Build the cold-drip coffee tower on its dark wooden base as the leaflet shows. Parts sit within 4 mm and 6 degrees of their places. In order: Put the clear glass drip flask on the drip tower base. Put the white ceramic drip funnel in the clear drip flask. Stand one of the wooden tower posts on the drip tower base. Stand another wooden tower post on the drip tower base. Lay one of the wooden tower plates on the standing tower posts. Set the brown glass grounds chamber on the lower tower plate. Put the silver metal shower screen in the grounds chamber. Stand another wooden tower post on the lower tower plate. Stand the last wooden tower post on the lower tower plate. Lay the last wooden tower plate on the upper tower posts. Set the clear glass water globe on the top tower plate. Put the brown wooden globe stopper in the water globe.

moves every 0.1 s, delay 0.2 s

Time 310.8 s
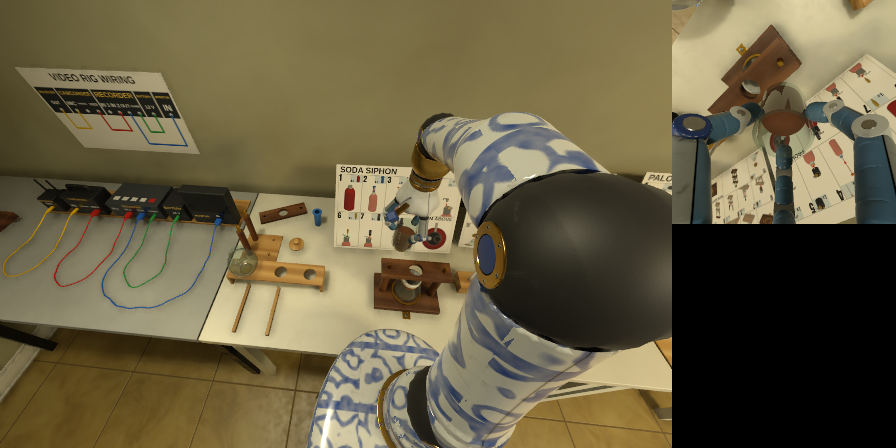C551 R544619347499600501473499596049t500467646i528516646m471517646e534530272

R520519493500495499500
R509519497500498499500
R503511499i479487491m522486491
R500503500
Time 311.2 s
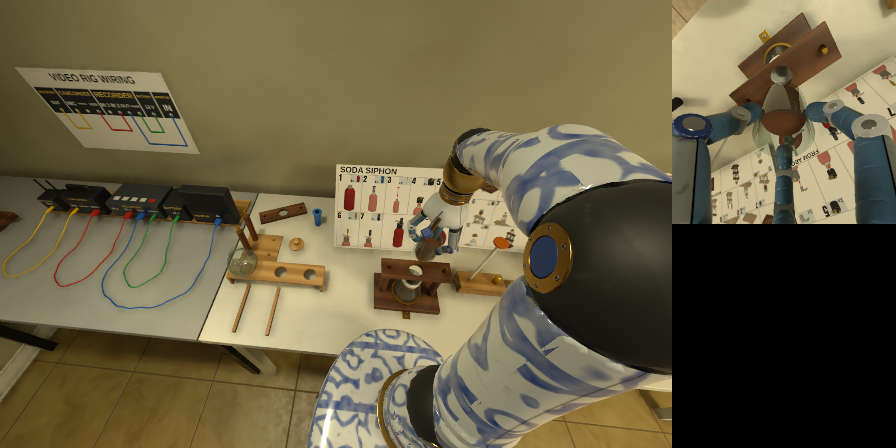C551 R556624343499600500465499594049t500467646i528516646m471517646e540529269

hold
hold
R494502494
R489505488e531499482
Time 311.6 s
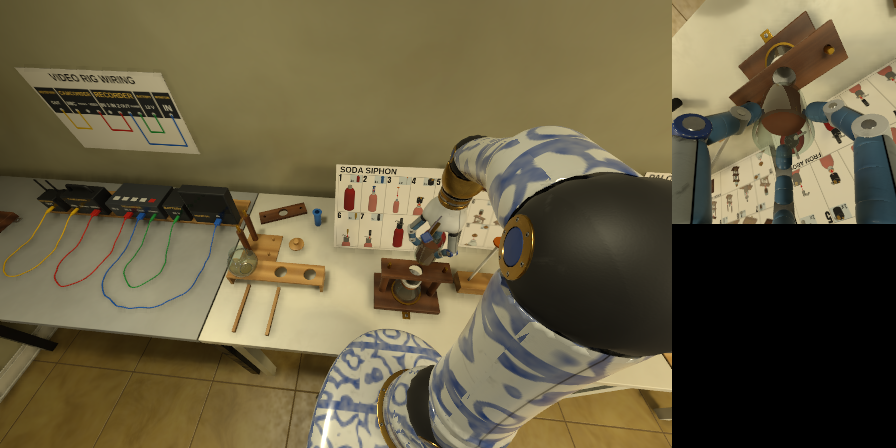C551 R557626343500600500465500594049t500467646i528516646m471516646e537529271

R492507490e521500490
R496508496e499500501
R498509500
R500510500
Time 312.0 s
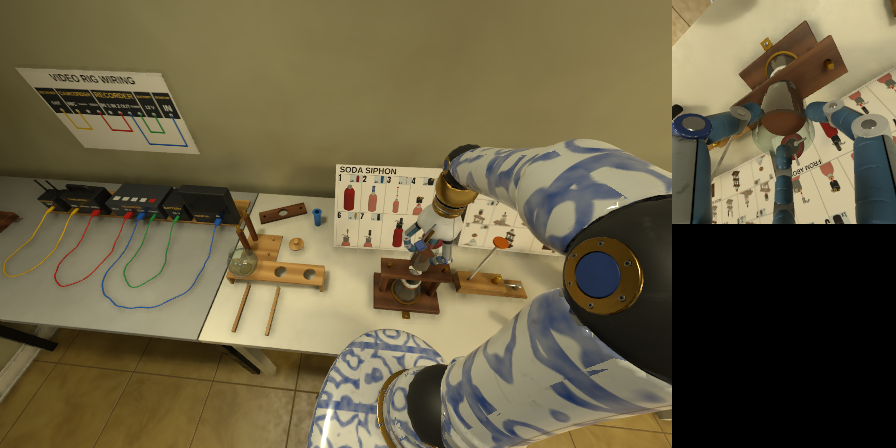C550 R553629339500600500465500594049t500467646i528516646m471516646e545529267

R501512500e473502513
R500513500
R499513501
R501512500
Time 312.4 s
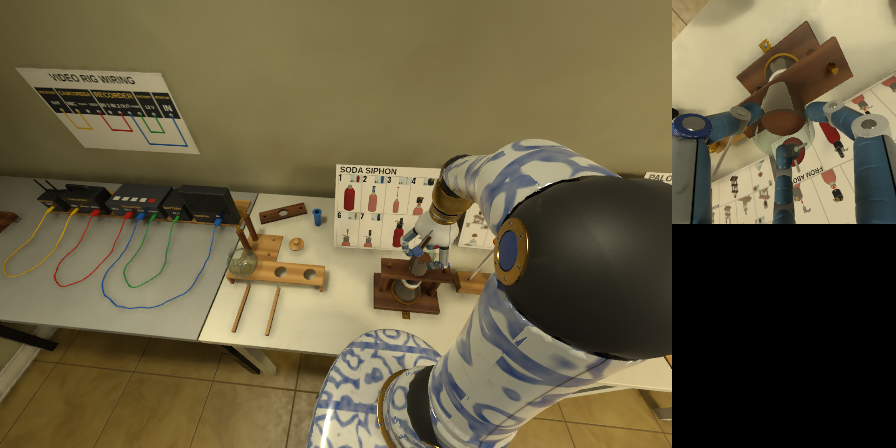C551 R553634339500600500465500594049t500467646i528516646m471516646e537529271

R501507500
hold
hold
hold
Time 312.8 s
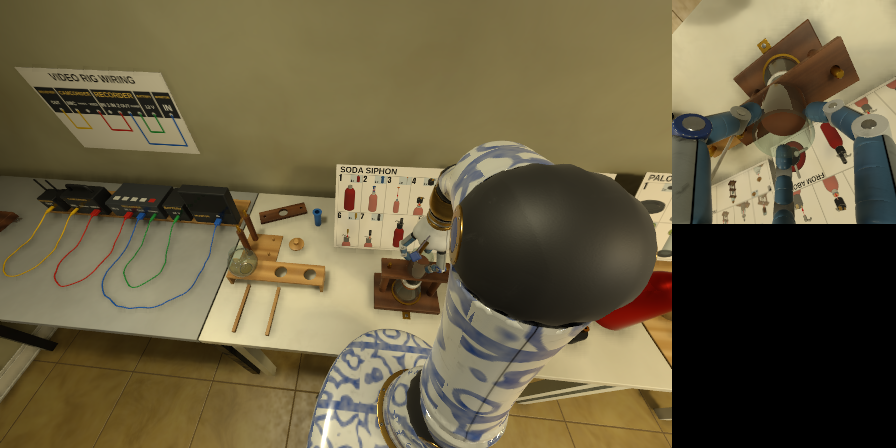C551 R554638339500600500465500594049t500467646i528516646m471516646e530531275

R500501500t500509497i489493496m511493496
Rt500501500i499500500m501500500
Rt500499500i501500500m499500500
Rt500499500i501501500m499501500
Rt500498500i501501500m499501500
Rt500498500i502501500m498501500
Rt500493500i506504500m494503500
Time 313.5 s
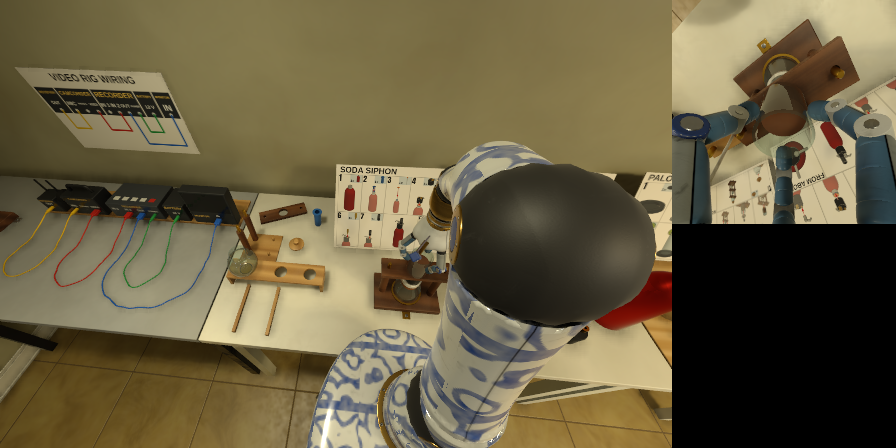C551 R554638339500600500465500594054t500465646i530517646m469518647e530531275

Rt500494500
Rm496502500
hold
R500493500
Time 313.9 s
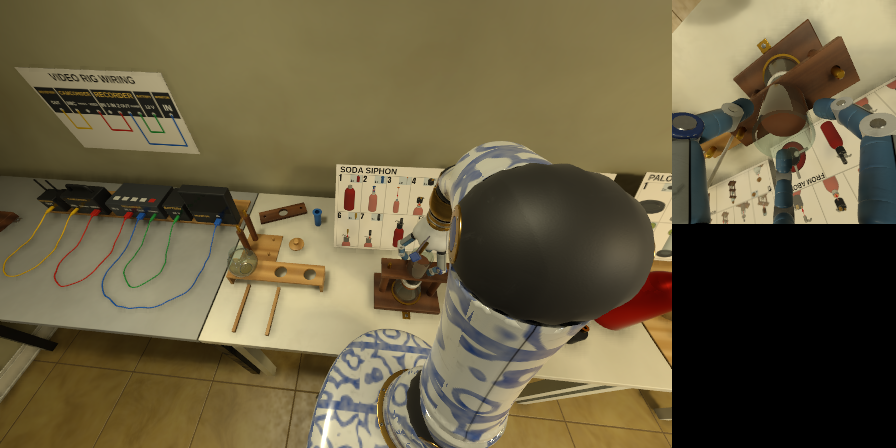C551 R554638339500600500465500594065t500459646i535520646m465520647e530531275

R499482500
R501473498
R505467496e569500469
R516468491499500499500e561505471
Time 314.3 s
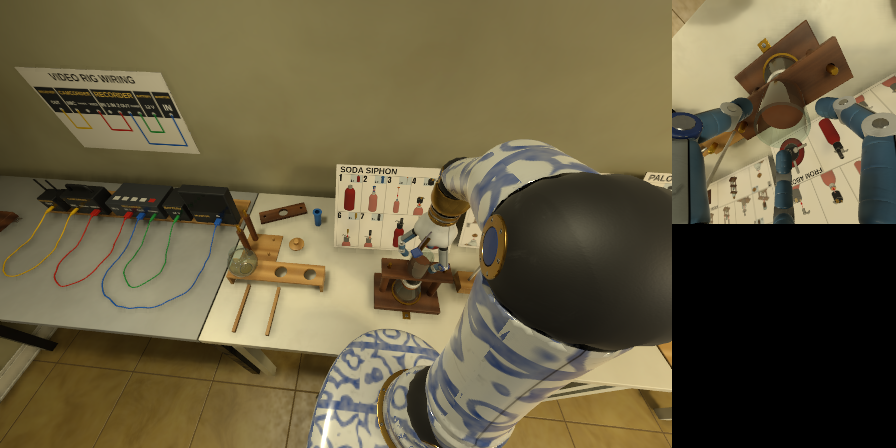C551 R553633339500600500465500594067t500458646i536521646m464521647e535530272

R530478483499499498500
R538493477499499498500
R542507474499499498500
R543514474499499497500e516507481
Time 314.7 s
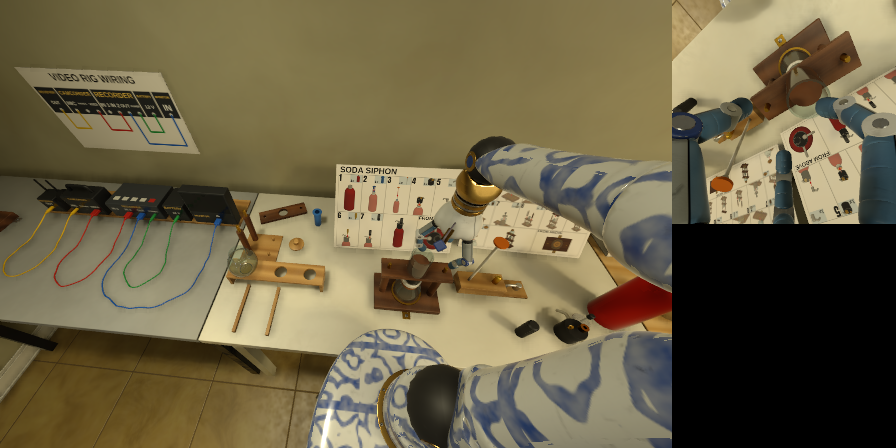C551 R563622334502600500464500593067t500458646i536521646m464521647e561531259

R544516475e514507483
R545516476498499497500e511506487
R545516477
R545516479499499497500
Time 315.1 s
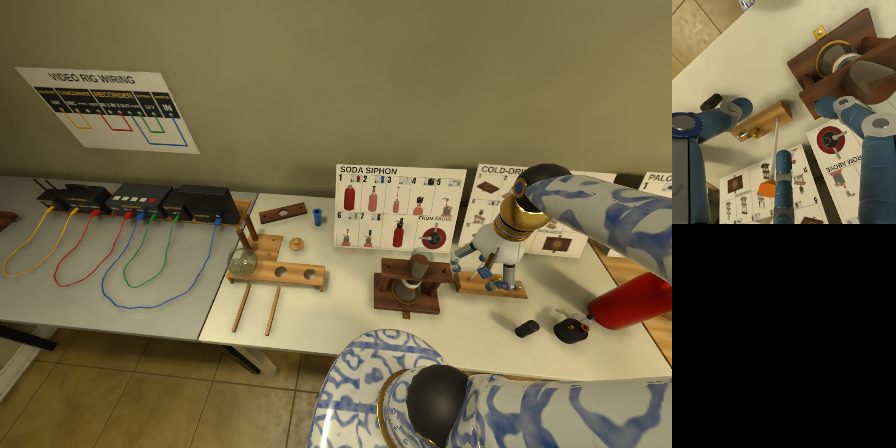C551 R582628323504600499463502593067t500458646i536521646m464521647e569534249

R547516481499499497500
R548516483499499497500
R548517486499500497500
R548517488499500496500
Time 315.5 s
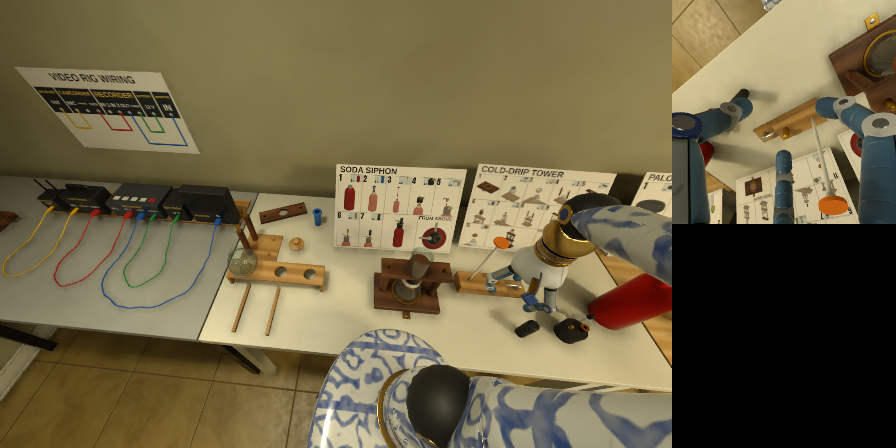C551 R602635315506600498461504592067t500458646i536521646m464521647e575537246

R549516491499499496500
R550516494500499497500
R550516497500499497500
R550516500499499496500
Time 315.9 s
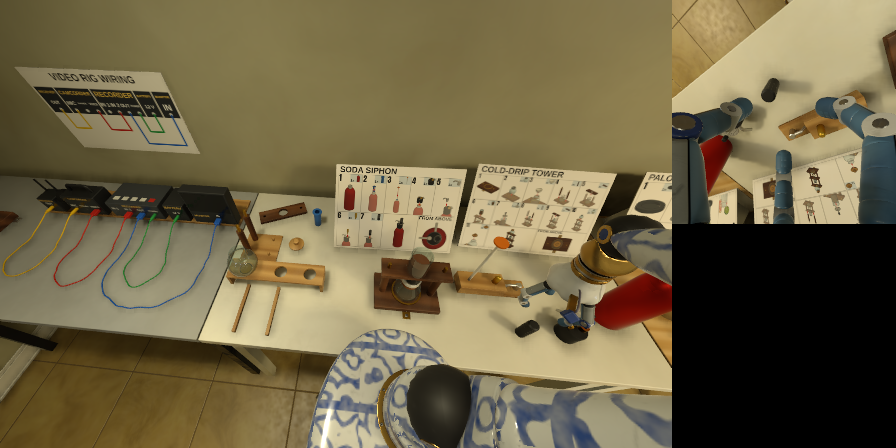C551 R624642311510599497461507592067t500458646i536521646m464521647e586543246

R550516503499499496500
R550516506500499496500
R550515508
R549515510500499497500
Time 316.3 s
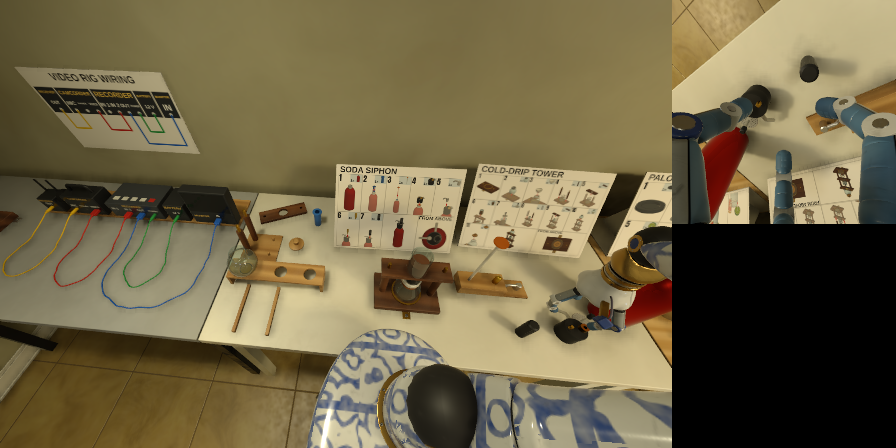C551 R646650312513599496459508591067t500458646i536521646m464521647e600554248

R550515510499499496500
R548515509
R546517509500499496500
R537519507
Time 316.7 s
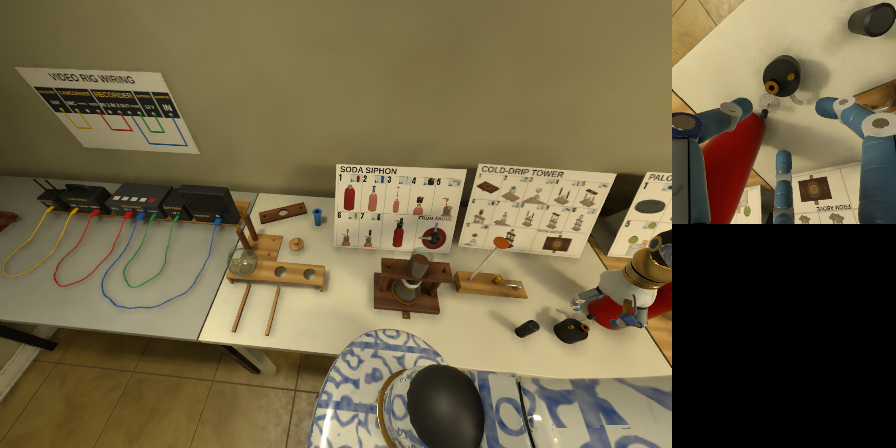C551 R667657317515599496458510590067t500458646i536521646m464521647e612568255

R521519504
R509515501
R503507500
hold
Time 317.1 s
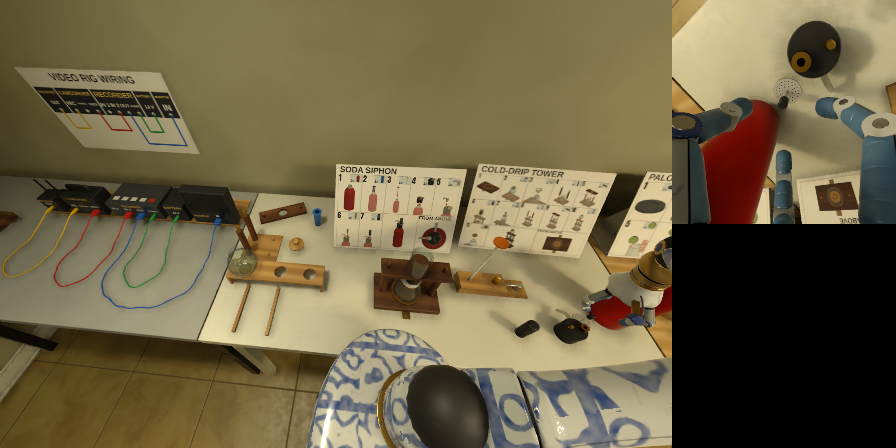C551 R680665320517598496458511590067t500458646i536521646m464521647e618580263

hold
R502505500t500502500i498499500m502499500
R504512501t500507500i493496500m507496500
R504514501t500511500i490494500m510494500
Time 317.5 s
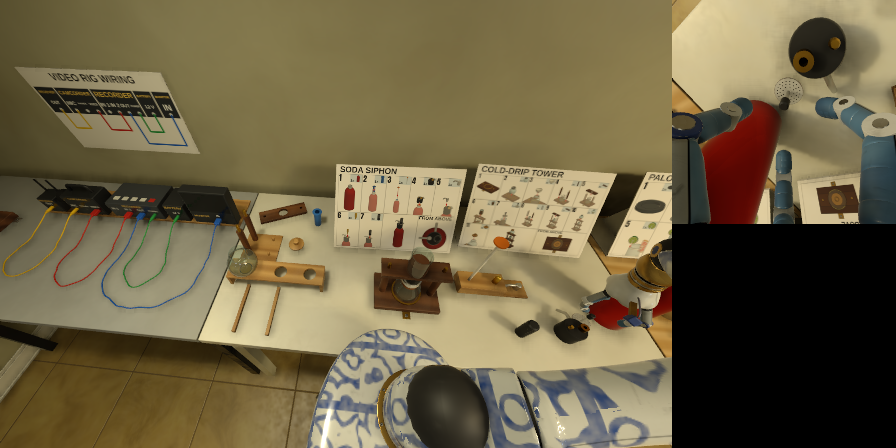C551 R680666320518598496458511590067t500458646i536521646m464521647e619581263

R503514501t500511500i490494500m511494500
R503513501500500499500t500511500i490494500m510494500
R503513501t500504499i495497499m506497498
R502512501t500501500i499500500m501499500
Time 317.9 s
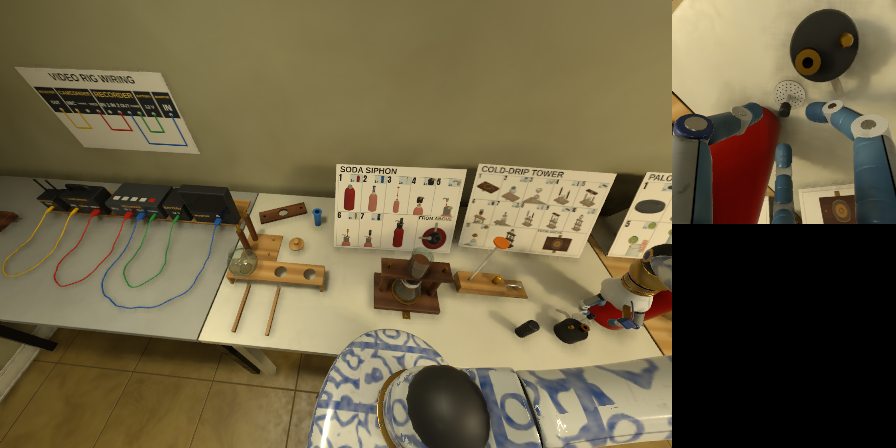C551 R682673320518598496458511590044t500470646i526515646m474515647e620585264

R502511500t500501500i499500500m501499500
R502510500t500508498i491495497m509495497
R502509500t500501500i499499500m501500500
R501508500t500501500i498498500m503499500
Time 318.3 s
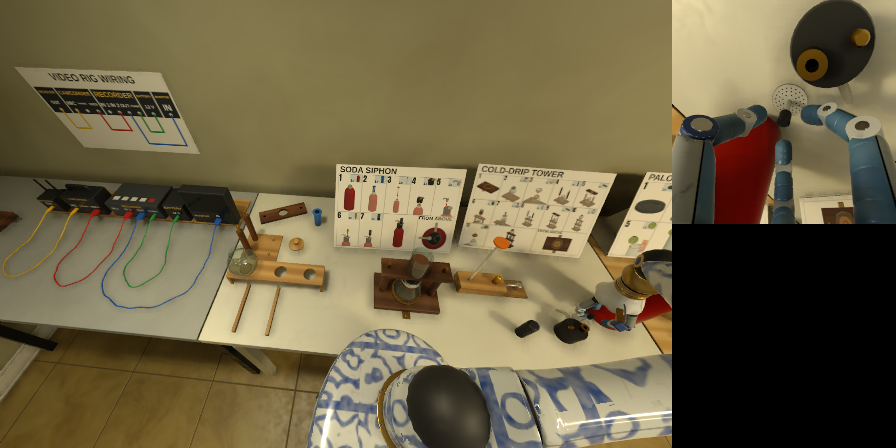C551 R683678320519598496458512590036t500474646i523513646m478512646e621588265

R501508499t500506498i492495497m508496497
Rt500500501i499500500m501500500
R500501500i503502501m496502501
hold
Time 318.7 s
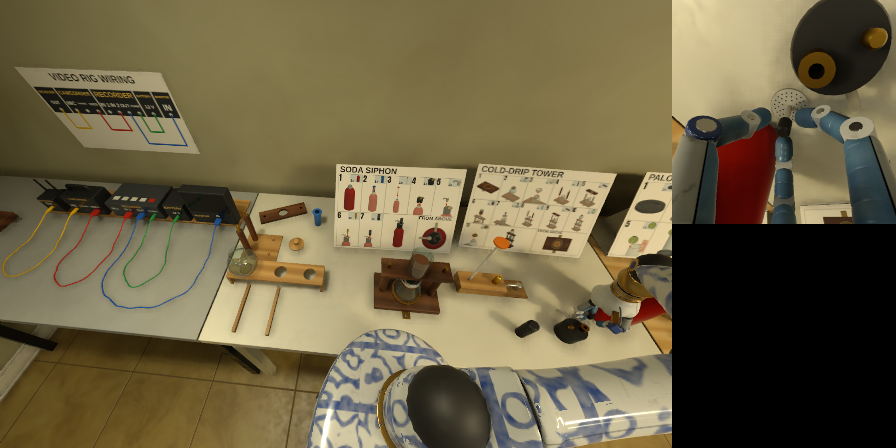C551 R684682320519598496458512590021t500480645i516509644m485509644e622591266

Rm496502502
Rt500502500i499500501m501499501
R500498499t500505500i497498501m503498501
Rm504497500
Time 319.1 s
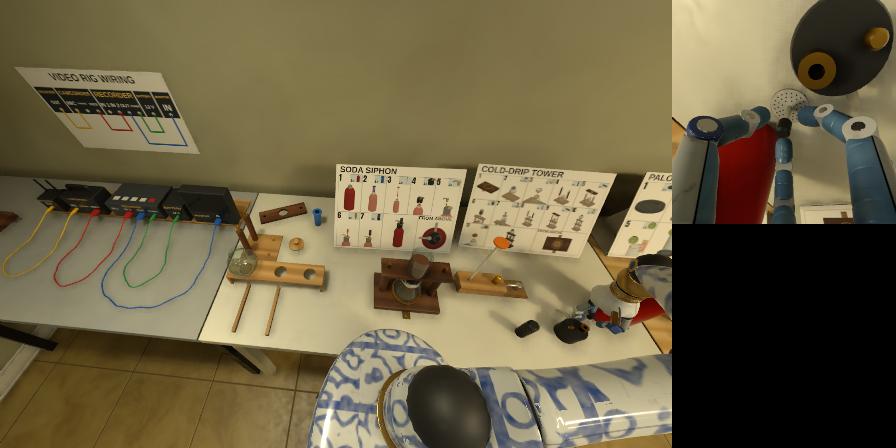C551 R684682320519598496458512590031t500476647i520512646m480512646e622591266

Rt500505500i496497500m505497500
Rt500505500i495497500m505497500
Rt500505500i495497500m505497500
R500499500t500505500i495497500m505497500
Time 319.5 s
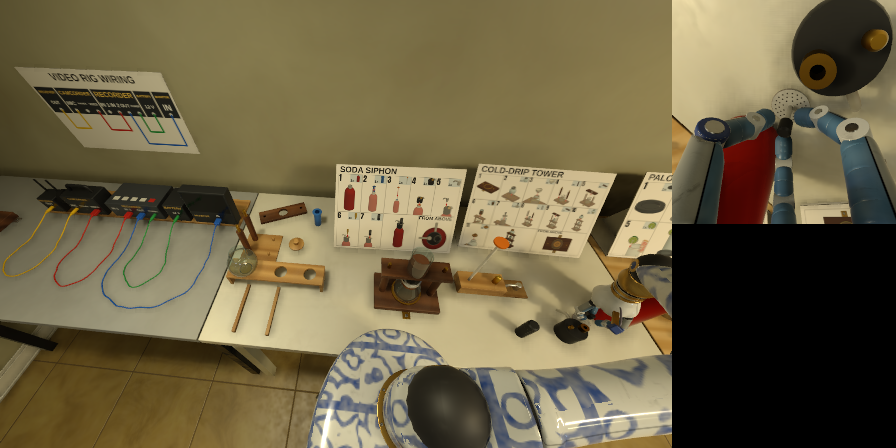C551 R684681320519598496458512590020t500482647i517509647m484509647e622591266

Rt500505500i495497500m505497500
Rt500505500i499500499m501500499
R499498500t500504498i493497496m507496496
R498491501t500510494i485492491m515492491
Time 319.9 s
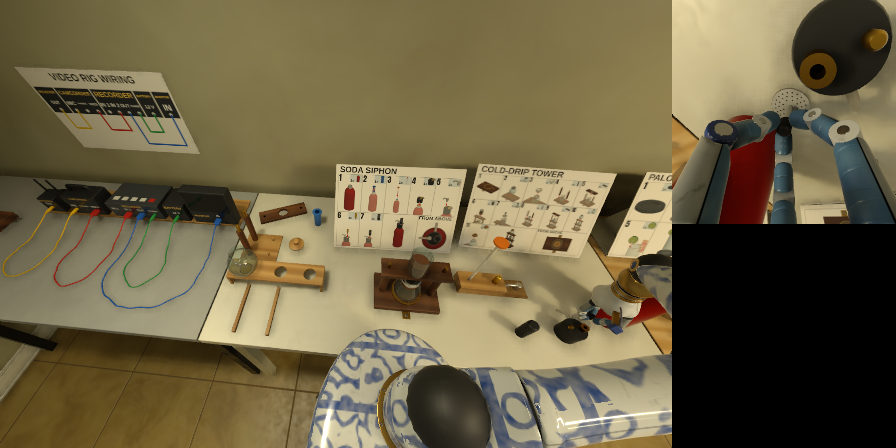C551 R684681320519598496458512590011t500487647i513507648m488507648e622591266

R497482501t500515490i478487485m522487485
R495474501i478487485m522488485
R494468501
R493462501
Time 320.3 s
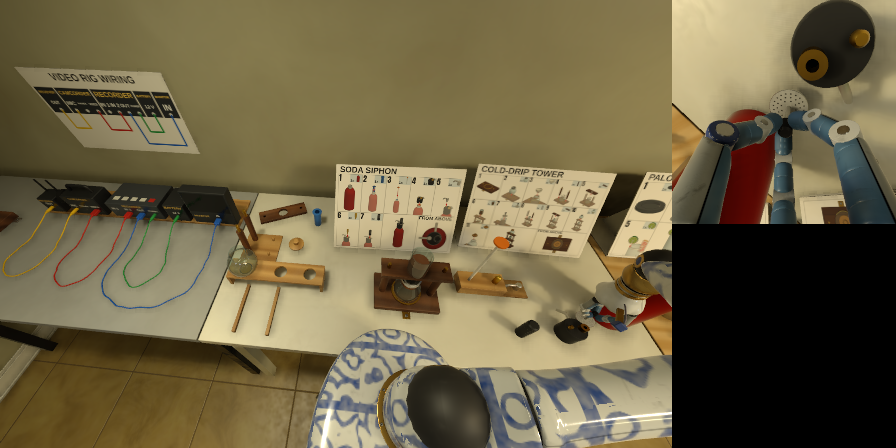C551 R683676320519598496458512590008t500490645i512506646m489506646e621588265

R490457501i478488486
R477460501500499501500e485467492
R463466500500498501500
R454474500500498501500
